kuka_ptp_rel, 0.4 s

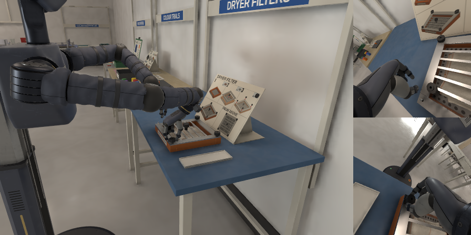R joints 78 3 -93 46 112 -104 -131, 521 -34 920, 0 0 -100, -100 8 0, 12, tips 15 28 123, 15 66 125, 7 45 63, -10 43 56, -22 42 51. L joints 96 36 -117 106 57 -88 129, 542 224 946, 0 0 -100, -60 -80 0, 9, tips 15 -29 124, 15 -65 125, 6 -43 72, -10 -41 64, -22 -40 58. Torso joints 745. Base. Camera 265 -953 1388, 27 90 -36, 96 -29 0

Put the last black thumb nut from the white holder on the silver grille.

R: PTP_REL {A1 0.07, A2 0.22, A3 0.07, A4 0.51, A5 0.04, A6 0.03, A7 0.31}
R: GRIP(0.0)
L: PTP_REL {A1 -0.42, A2 3.64, A3 0.44, A4 4.54, A5 -5.06, A6 3.32, A7 3.91}
L: GRIP(27.8)
L: SET_thumb({thumb_x -0.1, thumb_y 12.2, thumb_z -0.3})
L: SET_index({index_x 0.5, index_y -11.9, index_z 0.0})
L: SET_middle({middle_x 0.0, middle_y -0.8, middle_z 2.0})
L: SET_ring({ring_x 0.0, ring_y 0.0, ring_z 1.5})
L: SET_little({little_x 0.8, little_y 0.9, little_z 1.6})
